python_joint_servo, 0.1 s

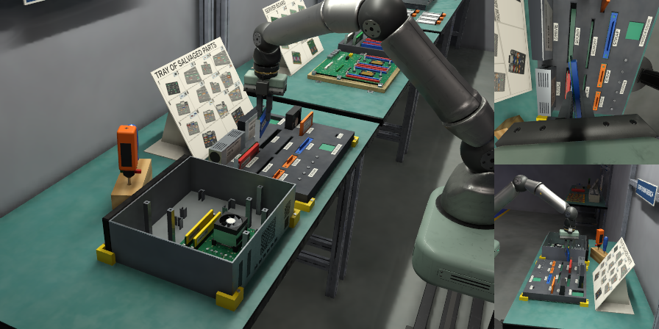R joints -13 41 -35 82 24 65 55, 621 -94 174, 0 0 -100, -99 -17 0, 12. Torso joints 502. Base. Camera 92 1221 800, 35 -80 -49, -91 -42 3
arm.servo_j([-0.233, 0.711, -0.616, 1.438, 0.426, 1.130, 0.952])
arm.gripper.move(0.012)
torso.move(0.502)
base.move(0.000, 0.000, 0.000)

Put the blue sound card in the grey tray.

arm.servo_j([-0.141, 0.777, -0.638, 1.350, 0.466, 1.167, 1.011])
arm.gripper.move(0.000)
